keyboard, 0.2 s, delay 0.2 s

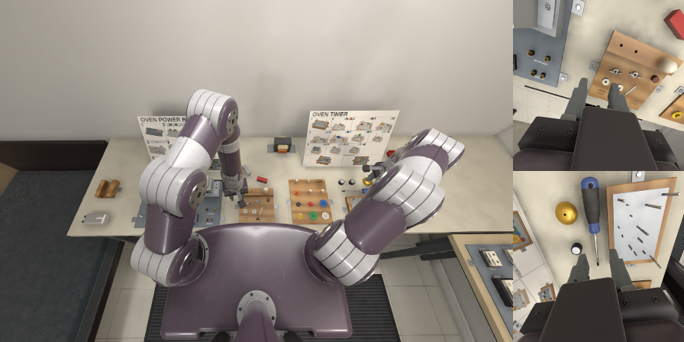R 524 791 370, 1 100 1, 9 1 -100, 35. L -86 788 308, -1 100 0, 98 1 18, 35. Base. Camera 908, 0 87 48, 100 0 0

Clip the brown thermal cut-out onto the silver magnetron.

R> a39 r17 s18 q11 L> d43 f15 w6 e3
